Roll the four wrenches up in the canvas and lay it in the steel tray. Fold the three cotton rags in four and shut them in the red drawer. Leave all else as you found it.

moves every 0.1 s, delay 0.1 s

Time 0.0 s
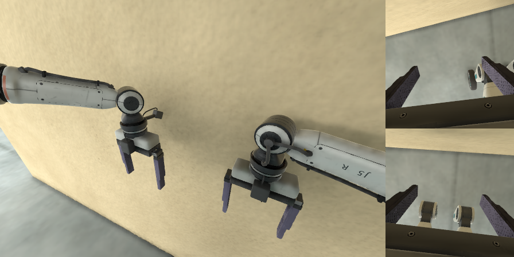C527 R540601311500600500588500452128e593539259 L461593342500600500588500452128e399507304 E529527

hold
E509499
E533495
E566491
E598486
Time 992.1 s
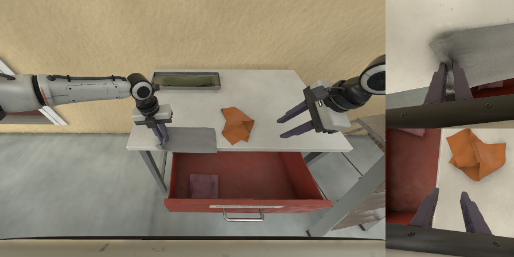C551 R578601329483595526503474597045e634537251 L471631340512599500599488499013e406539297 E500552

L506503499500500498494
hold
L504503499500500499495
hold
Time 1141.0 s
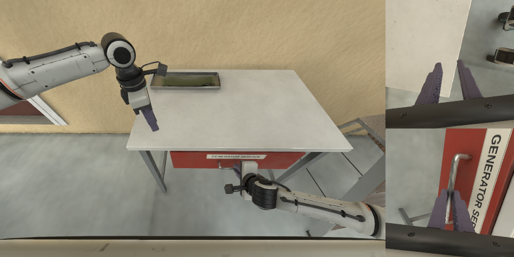C551 R551660320501578563500437578012e616583251 L466605337510599500533497406031e398541293 E500552

R500499514
R500499514
R500499513
R500499512
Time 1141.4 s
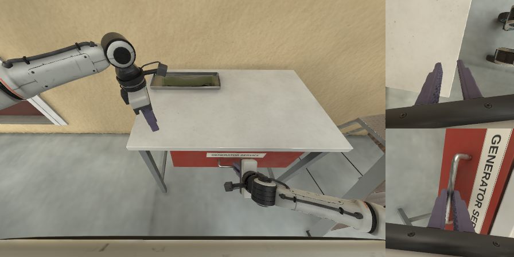C551 R551660322501578563500437578012e615583252 L466605337510599500533497406031e398541293 E500552

hold
hold
R500499512
hold
R500499513
R500499514
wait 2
R500499511
R500499508
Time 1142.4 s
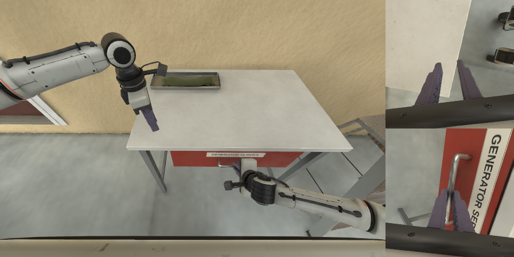C551 R551661322501578562500438578012e615583252 L466605337510599500533497406031e398541293 E500552

R500499505
R499499502
hold
R499499502
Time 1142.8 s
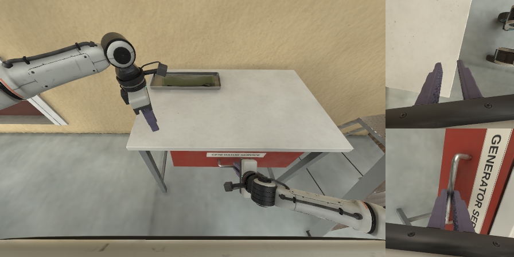C551 R551660322501577563500437577012e615583251 L466605337510599500533496406031e398541293 E500552

hold
hold
R499499502501500501514
hold
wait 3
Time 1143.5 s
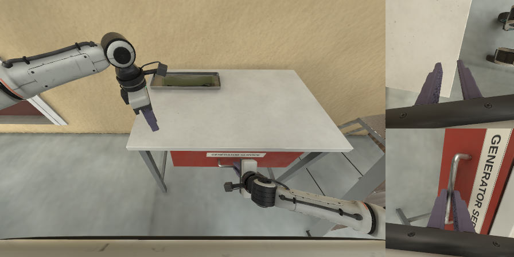C551 R550660322500577564500436577024e615583251 L466605337510599500533496406031e398541293 E500552

hold
hold
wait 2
R500496495 L499499499500500499503
R500491490499500501500 L499498497500500499508
